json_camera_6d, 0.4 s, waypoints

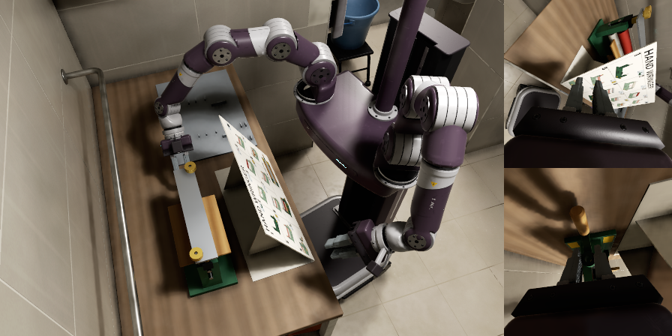R -218 22 1358, 21 96 17, 96 -23 15, 25. L 205 202 1058, -71 28 64, -51 -84 -20, 22. Base. Camera 1170, -3 -60 -80
{"right": {"position": [-0.218, 0.022, 1.358], "rotation": [-0.186, -0.132, 0.974, 0.960, -0.234, 0.152], "gripper": 0.025}, "left": {"position": [0.205, 0.202, 1.058], "rotation": [-0.483, 0.470, -0.739, -0.510, -0.837, -0.199], "gripper": 0.022}, "base": [0.000, 0.000, 0.000]}

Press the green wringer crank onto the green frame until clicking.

{"right": {"position": [-0.216, 0.023, 1.355], "rotation": [-0.179, -0.126, 0.976, 0.957, -0.251, 0.143], "gripper": 0.014}, "left": {"position": [0.205, 0.202, 1.058], "rotation": [-0.483, 0.470, -0.739, -0.510, -0.837, -0.199], "gripper": 0.022}, "base": [0.000, 0.000, 0.000]}
